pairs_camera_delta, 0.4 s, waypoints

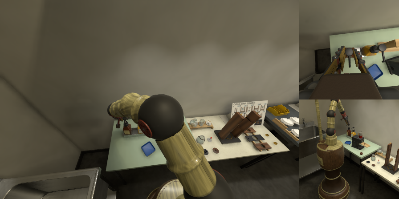R -207 156 864, -3 35 94, 100 -2 3, 28. Base. Camera 1745, 0 -74 -67

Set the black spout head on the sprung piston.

position x=+1 y=+12 z=+11 rotation rx=+0.1 ry=-0.1 rz=+0.0 grip=-12 | base forward=+0 left=+0 turn_left=+0.0
